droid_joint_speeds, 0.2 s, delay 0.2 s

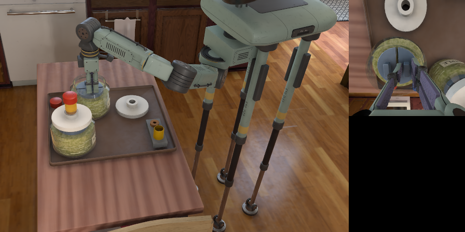R joints -37 116 78 85 -115 -103 -39, 733 -98 137, 0 0 -100, 26 97 0, 21. Torso joints 588. Base. Camera 1155 1118 1060, -43 -64 -64, -86 50 9

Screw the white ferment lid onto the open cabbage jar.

[-0.32, 0.15, -0.21, 0.40, -0.26, 0.01, -0.19, 0.49, 0.009, 0.000, 0.000, 0.00]
